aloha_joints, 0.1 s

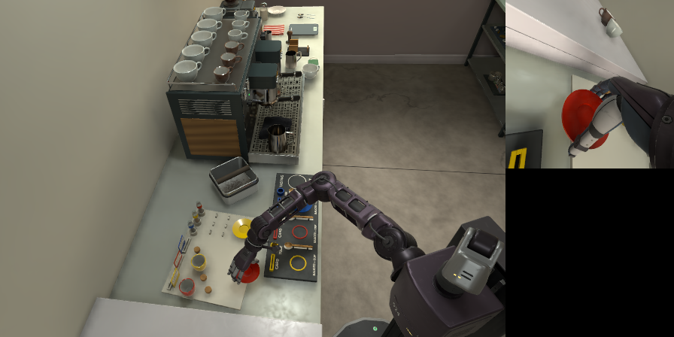R joints 49 78 -64 95 92 -39 -19, 479 -361 23, 3 1 -100, 88 47 3, 81, tips 9 -17 100, 18 88 104, 3 87 103, -12 84 102, -24 94 81. Torso joints 694. Base. Camera 532 207 1208, -14 -66 -74, -96 28 -8
[0.849, 1.366, -1.119, 1.660, 1.606, -0.673, -0.328, 1.00, 0.009, -0.017, 0.100, 0.018, 0.088, 0.104, 0.003, 0.087, 0.103, -0.012, 0.084, 0.102, -0.024, 0.094, 0.081, 0.694, 0.000, 0.000, 0.000]

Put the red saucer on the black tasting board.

[0.755, 1.547, -1.141, 1.799, 1.644, -0.542, -0.279, 0.96, 0.008, -0.010, 0.103, 0.018, 0.086, 0.104, 0.003, 0.084, 0.103, -0.011, 0.080, 0.103, -0.024, 0.095, 0.080, 0.694, 0.000, 0.000, 0.000]
